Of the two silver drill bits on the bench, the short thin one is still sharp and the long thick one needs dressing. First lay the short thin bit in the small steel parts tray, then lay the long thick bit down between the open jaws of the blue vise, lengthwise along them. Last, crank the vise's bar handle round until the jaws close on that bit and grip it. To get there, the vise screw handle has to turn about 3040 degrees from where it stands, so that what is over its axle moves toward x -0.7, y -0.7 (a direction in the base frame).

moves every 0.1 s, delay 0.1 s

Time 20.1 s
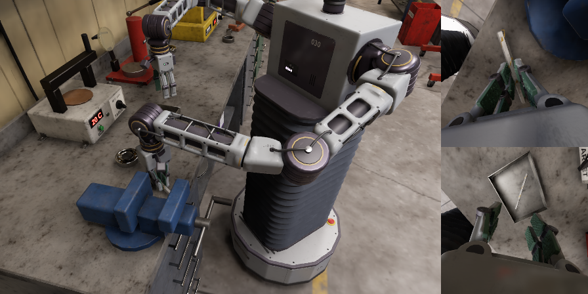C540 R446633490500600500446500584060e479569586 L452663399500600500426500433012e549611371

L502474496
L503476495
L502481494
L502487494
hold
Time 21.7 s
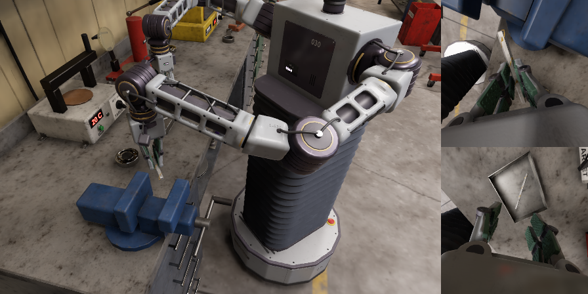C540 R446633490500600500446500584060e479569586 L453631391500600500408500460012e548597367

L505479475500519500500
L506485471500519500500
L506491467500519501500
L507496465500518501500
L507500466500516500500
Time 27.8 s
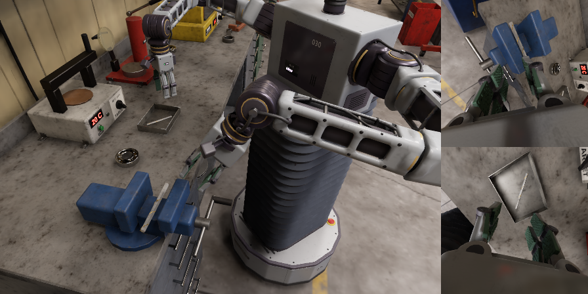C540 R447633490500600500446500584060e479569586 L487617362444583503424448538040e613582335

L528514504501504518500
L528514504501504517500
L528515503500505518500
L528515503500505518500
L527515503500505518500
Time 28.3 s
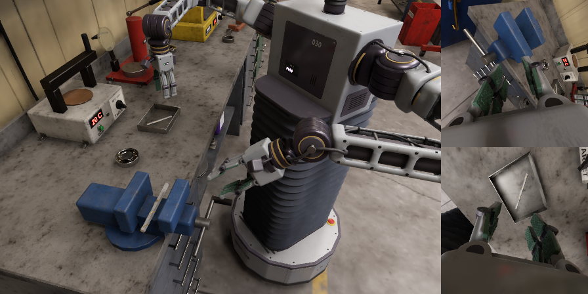C540 R447633490500600500446500584060e479569586 L502625364421561508448427544040e644586340

L524516503500505518500
L520518503500504518500
L516520504501505519500
L512521503501505518500
L508523501500504518500
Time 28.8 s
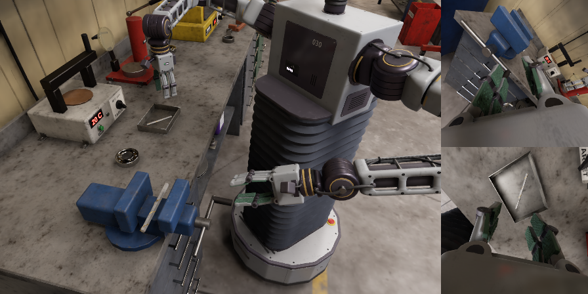C540 R447633490500600500446500584060e479569585 L513636365407532516479415548040e661584348

L504523501499503517500
L501523502500503515500
L499519502500503512500
L499515502500503510500
L500511501500502507500
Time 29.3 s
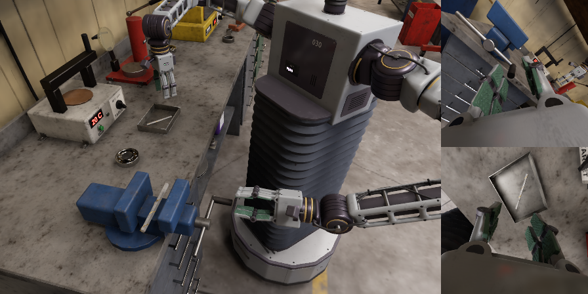C540 R446633490500600500446500584060e479569585 L514648366403506522505413549040e655589345

L500508501500501505500
L500504501
L500500501500500501500
hold
hold
hold
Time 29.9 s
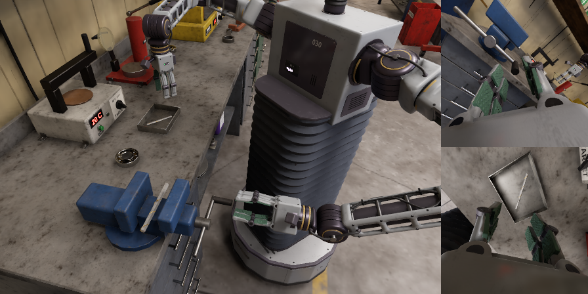C540 R447633490500600500446500584060e479569586 L514651366403500523512413548040e651592343

L501499500
hold
L500499501
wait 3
L492498505500500500490
L483498509
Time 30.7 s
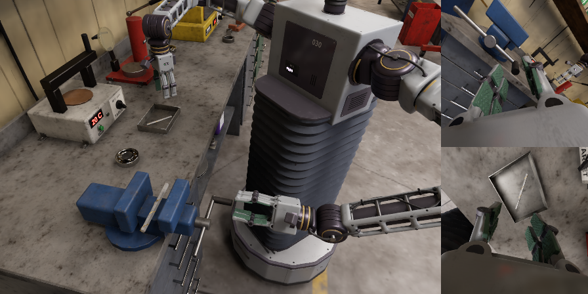C540 R447633490500600500446500584060e479569585 L513651366403500523512413548040e651592343

L479498509
L480498507
L485498505
L490499504
L496499502
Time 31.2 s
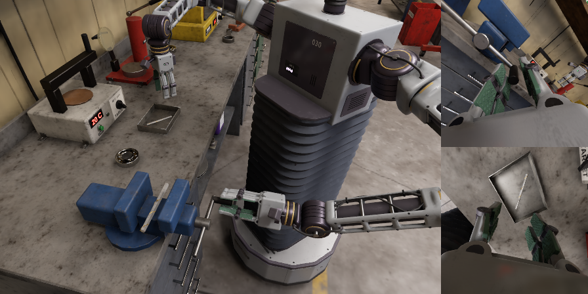C540 R446633490500600500446500584060e479569585 L504651370403500524512413548030e643596340

L499498501
hold
L501498501500500500470
hold
hold
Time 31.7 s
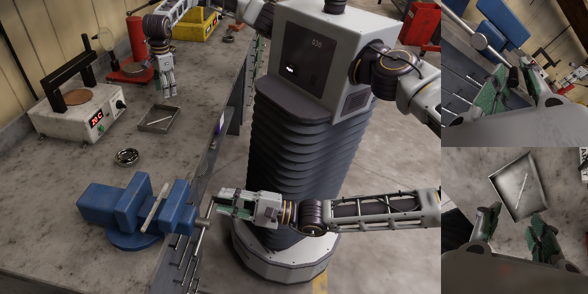C540 R447633490500600500446500584060e479569586 L502651370403500523511413548027e642597340

hold
hold
hold
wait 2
L500509500
L499522497
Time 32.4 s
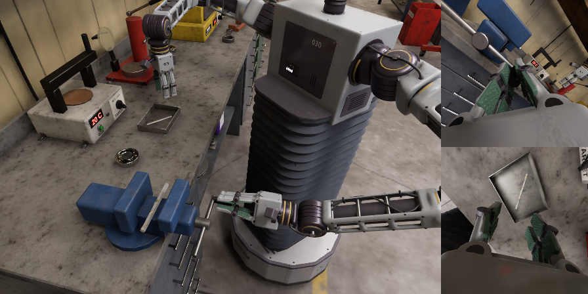C540 R447633490500600500446500584060e479569586 L502651370403500523511413549014e642597340

L497537488e477512496
L494545477
L490538464501500499500
L488529454
L486513448
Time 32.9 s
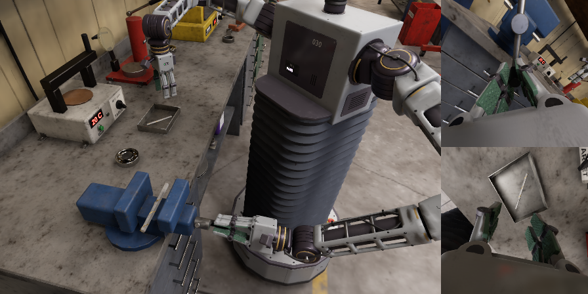C540 R446633490500600500446500584060e479569585 L499669359403499525513414549014e632603339

L486498447
L485481446
L487467455
L490453465e503482497
L493446479e507478497
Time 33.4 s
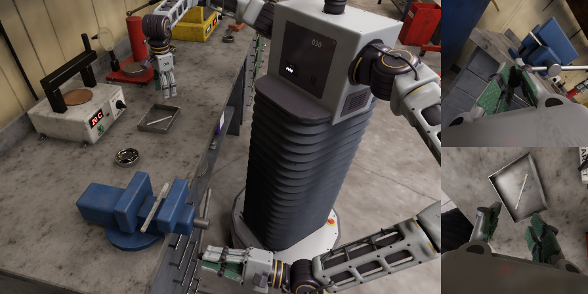C540 R446633490500600500446500584060e479569586 L493663335403501524512414549014e627601337

L497440495
L502442511
L506447527
L509456540
L511471550
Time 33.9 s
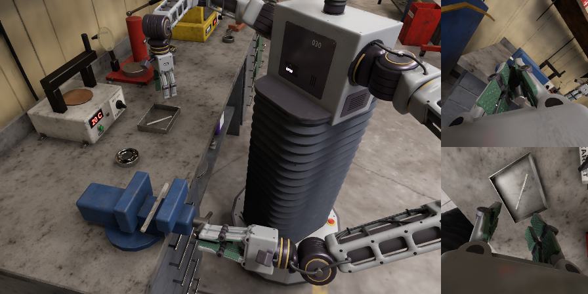C540 R447633490500600500446500584060e479569586 L493637337402501522510414550015e637591338

L513485556
L513503557
L513518557
L510533545
L508545537e481512495
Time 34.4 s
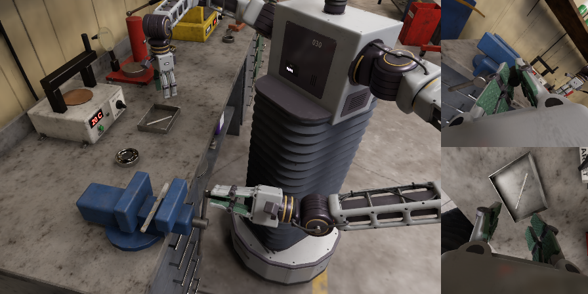C540 R447633490500600500446500584060e479569586 L499636363403500523512414550015e645591341

L504552520
L500558507
L496556489
L492552475
L489540461
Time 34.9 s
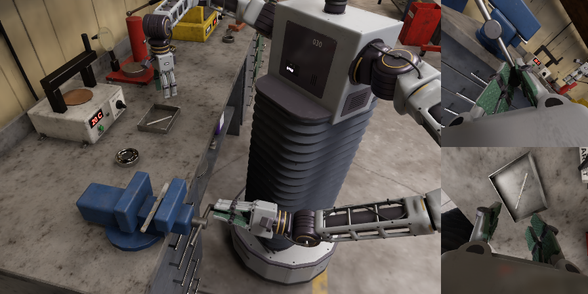C540 R447633490500600500446500584060e479569585 L500662367403499525513414549014e635599338

L487527453
L485510447e477499497
L485495446
L485478448
L488465458
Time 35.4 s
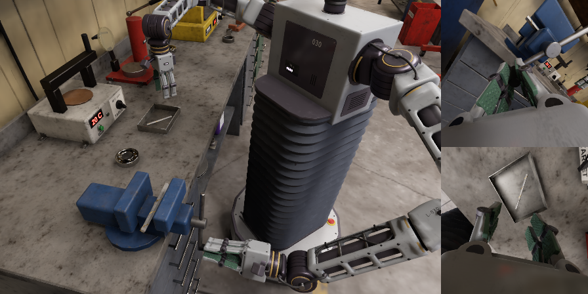C540 R446633490500600500446500584060e479569585 L493670343403500525512414549015e624602337

L490452467
L494446482
L498440498e518481500
L502444514e520481501
L506449530
